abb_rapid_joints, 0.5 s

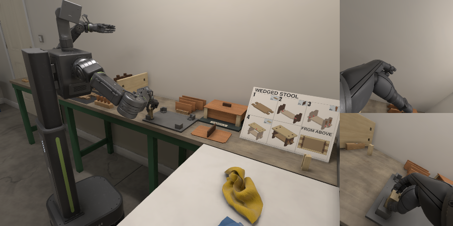R joints 15 69 -38 127 42 -43 48, 439 -206 78, 5 29 -95, 97 22 12, 22, tips 13 20 105, 20 55 106, 5 55 105, -8 36 47, -18 35 43. L joints 36 81 12 126 92 -49 105, 436 251 564, 38 -92 -9, -92 -39 1, 81, tips 13 10 103, 18 -89 104, 3 -89 105, -11 -90 102, -24 -88 86. Torso joints 723. Base. Camera -345 -1298 617, 61 70 -39, 76 -66 0
T_ROB_R: MoveAbsJ [15.3,68.8,-38.2,127.3,42.3,-42.8,48.2], vmax, fine, tool0;
T_ROB_R: g_MoveTo 22.0;
T_ROB_R: Set_thumb [13.2,20.2,104.8];
T_ROB_R: Set_index [20.4,54.7,105.5];
T_ROB_R: Set_middle [5.0,54.9,105.3];
T_ROB_R: Set_ring [-8.2,35.9,46.8];
T_ROB_R: Set_little [-18.3,34.8,42.7];
T_ROB_L: MoveAbsJ [35.6,81.0,11.6,126.2,91.7,-48.8,105.3], vmax, fine, tool0;
T_ROB_L: g_MoveTo 80.6;
T_ROB_L: Set_thumb [12.7,10.3,103.3];
T_ROB_L: Set_index [17.8,-89.0,104.3];
T_ROB_L: Set_middle [3.3,-89.5,105.3];
T_ROB_L: Set_ring [-10.6,-90.1,102.1];
T_ROB_L: Set_little [-23.6,-87.9,85.7];
Set_torso [723.0];
Set_base [0.0,0.0,0.0];

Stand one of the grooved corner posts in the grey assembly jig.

T_ROB_R: MoveAbsJ [17.8,70.0,-37.0,129.6,45.3,-45.7,48.5], vmax, fine, tool0;
T_ROB_R: g_MoveTo 44.4;
T_ROB_R: Set_thumb [13.1,8.1,104.8];
T_ROB_R: Set_index [20.4,69.3,105.6];
T_ROB_R: Set_middle [5.0,69.5,105.3];
T_ROB_R: Set_ring [-8.2,34.4,49.8];
T_ROB_R: Set_little [-17.8,32.8,45.8];
Set_base [-0.2,0.0,0.0];
